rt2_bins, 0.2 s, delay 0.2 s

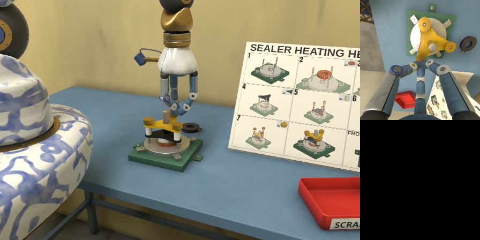R 354 -189 138, 0 0 -100, 91 -41 0, 0, tips 0 -7 147, 8 3 147, -5 5 147. Base. Camera -280 -458 404, 85 35 -39, 38 -92 0

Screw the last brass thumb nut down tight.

0 128 128 128 129 129 215 255 128 123 129 132 130 130 125 131 130 128 128 128
